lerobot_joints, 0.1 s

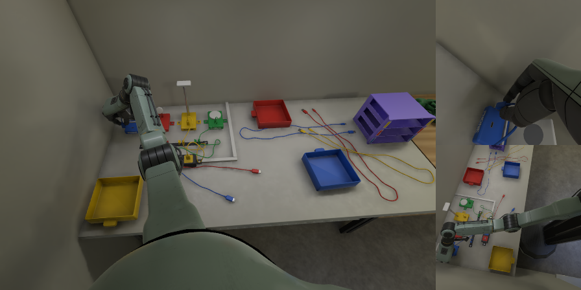R joints -6 55 46 34 -74 -72, 849 196 66, 24 1 -97, 30 95 8, 0, tips 18 43 149, 21 71 150, 8 54 77, -13 51 68. Torso joints 546. Base. Head -17 51. Camera 108 -22 720, 59 -18 -78, -29 -96 0
{"j1.pos": -5.9, "j2.pos": 54.9, "j3.pos": 46.3, "j4.pos": 33.9, "j5.pos": -73.7, "j6.pos": -72.2, "grip.pos": 0, "thumb_x.pos": 18.0, "thumb_y.pos": 43.0, "thumb_z.pos": 148.7, "index_x.pos": 21.3, "index_y.pos": 71.2, "index_z.pos": 150.5, "middle_x.pos": 8.0, "middle_y.pos": 53.7, "middle_z.pos": 76.5, "ring_x.pos": -13.5, "ring_y.pos": 51.4, "ring_z.pos": 68.3, "t1.pos": 546.5, "forward.pos": 0.0, "left.pos": 0.0, "turn_left.pos": 0.0, "pan.pos": -17.1, "tilt.pos": 51.5}

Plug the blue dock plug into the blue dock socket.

{"j1.pos": -5.9, "j2.pos": 55.1, "j3.pos": 45.7, "j4.pos": 34.0, "j5.pos": -73.4, "j6.pos": -72.4, "grip.pos": 0, "thumb_x.pos": 19.7, "thumb_y.pos": 51.5, "thumb_z.pos": 146.5, "index_x.pos": 22.3, "index_y.pos": 63.5, "index_z.pos": 148.3, "middle_x.pos": 7.8, "middle_y.pos": 53.4, "middle_z.pos": 76.1, "ring_x.pos": -13.5, "ring_y.pos": 51.4, "ring_z.pos": 68.3, "t1.pos": 546.5, "forward.pos": -1.3, "left.pos": 0.0, "turn_left.pos": 0.0, "pan.pos": -16.9, "tilt.pos": 51.5}
